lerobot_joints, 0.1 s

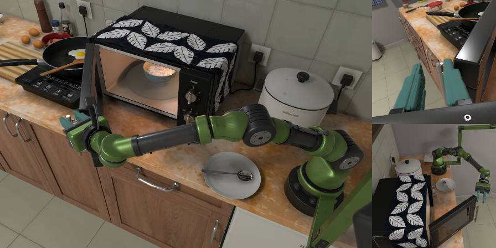R joints -42 59 -6 46 -93 60 -99, 655 317 245, 93 -26 -26, -27 -96 0, 28. Camera 149 651 768, 32 -65 -69, -87 -49 6
{"j1.pos": -41.9, "j2.pos": 59.0, "j3.pos": -5.8, "j4.pos": 45.6, "j5.pos": -93.2, "j6.pos": 60.1, "j7.pos": -99.4, "grip.pos": 30}

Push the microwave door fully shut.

{"j1.pos": -43.4, "j2.pos": 56.2, "j3.pos": -8.1, "j4.pos": 51.1, "j5.pos": -93.8, "j6.pos": 64.4, "j7.pos": -97.0, "grip.pos": 30}
